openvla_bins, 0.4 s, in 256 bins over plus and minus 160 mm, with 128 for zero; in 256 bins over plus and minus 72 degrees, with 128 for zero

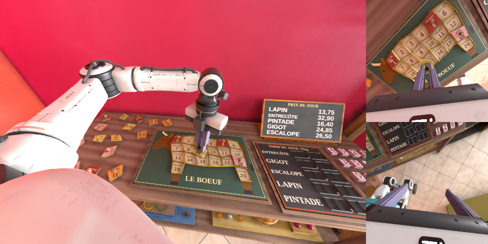R 465 212 44, 0 79 62, 81 36 -46, 128. L 68 100 480, -2 79 61, 78 39 -49, 11. Base. Head 36 38. Camera 464, 0 -79 -62

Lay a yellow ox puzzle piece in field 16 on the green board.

128 128 128 128 128 128 255 172 144 134 128 93 100 1 128 128 128 128 128
